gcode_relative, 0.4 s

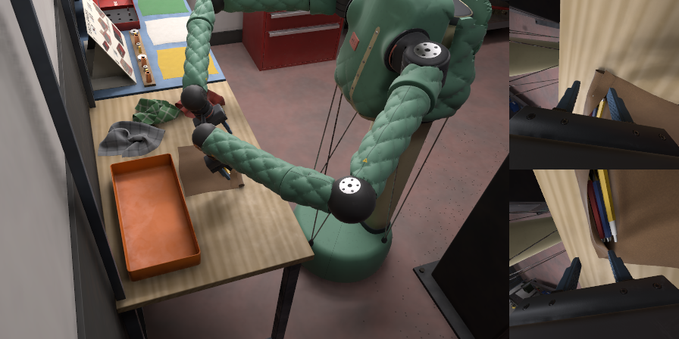R 647 -15 915, -47 2 -88, 88 0 -47, 50. L 653 176 913, -46 -3 -89, 89 -1 -46, 50. Base. Camera 967 1176 2011, -25 -65 -72, -95 31 5

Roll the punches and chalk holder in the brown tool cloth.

T1 G91 G1 X-14.8 Y7.4 Z-1.1 A1.1 B-14.0 C-0.4 S50.2
T2 G91 G1 X-13.2 Y-0.4 Z-2.6 A-0.6 B-13.4 C0.6 S50.4
